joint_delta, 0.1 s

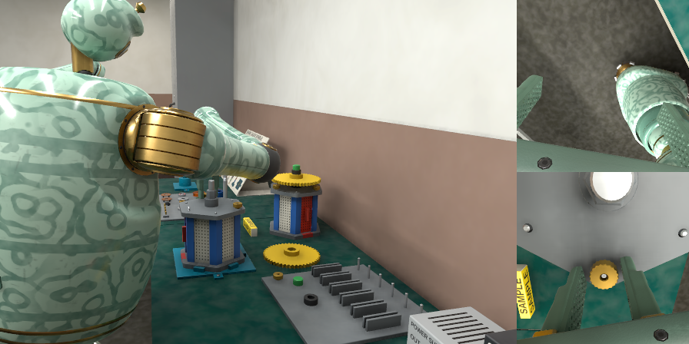R joints 84 2 -69 80 120 -135 -120, 501 33 180, 0 0 -100, -89 45 0, 34. L joints 149 80 -117 118 157 -134 88, 382 399 323, 0 1 -100, 0 -100 -1, 110. Torso joints 268. Base. Camera -399 -734 487, 82 54 -20, 55 -83 1

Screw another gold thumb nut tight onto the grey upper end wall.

R466485547498499434296500 L499500500500499501499500 B500500500
